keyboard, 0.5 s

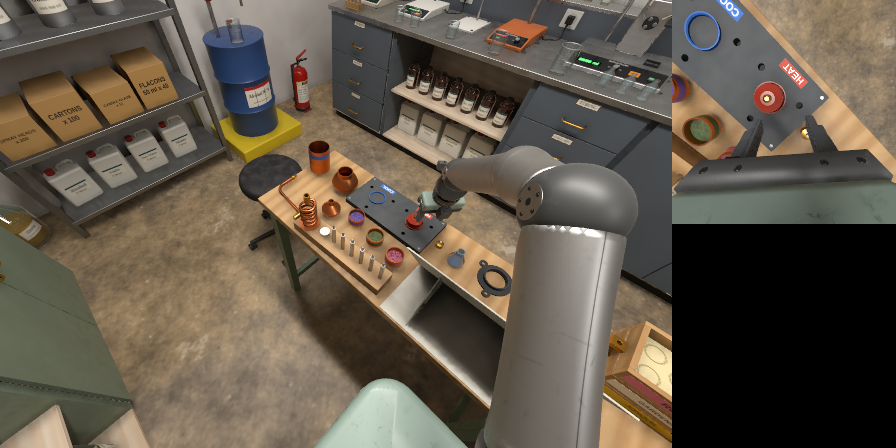R 287 669 533, -1 98 21, 100 -1 8, 59. Base. Head 46 53. Camera 765, 0 80 60, 100 0 0

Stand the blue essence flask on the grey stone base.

> d63 r3 s78 i6 j1 x21
